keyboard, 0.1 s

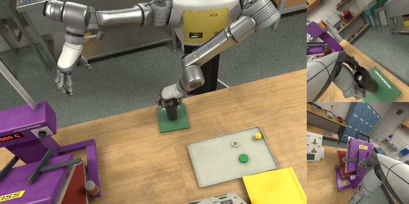R -364 817 654, 0 100 0, -54 0 -84, 104, tips 9 -10 133, 25 112 135, 7 113 135, -11 113 131. L -58 1174 763, 0 100 0, 100 0 -2, 64, tips 12 -8 134, 26 -89 135, 7 -89 136, -11 -44 71. Camera 1321, -10 83 55, 99 12 0

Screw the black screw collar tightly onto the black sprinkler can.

L> a1 f1 e5 x18 thumb 1 -14 -2 index -1 6 0 middle 0 7 -2 ring 0 0 -2
